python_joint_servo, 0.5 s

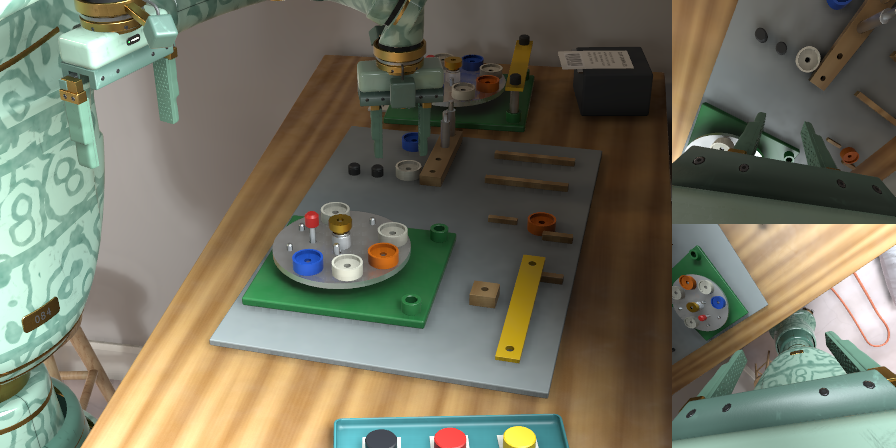R joints 137 12 -87 102 -90 113 -125, 349 12 294, 0 0 -100, 0 -100 0, 110. L joints 91 87 -76 112 130 -116 12, 406 453 101, 0 0 -100, 80 61 0, 50. Torso joints 267. Base. Camera 1135 -722 794, -50 70 -51, 82 57 -4
right.servo_j([2.393, 0.203, -1.512, 1.774, -1.568, 1.976, -2.185])
right.gripper.move(0.110)
left.servo_j([1.590, 1.512, -1.320, 1.959, 2.271, -2.025, 0.203])
left.gripper.move(0.050)
torso.move(0.267)
base.move(0.000, 0.000, 0.000)

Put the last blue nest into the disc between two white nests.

left.servo_j([1.518, 1.722, -1.342, 1.834, 2.203, -1.887, 0.174])
left.gripper.move(0.051)
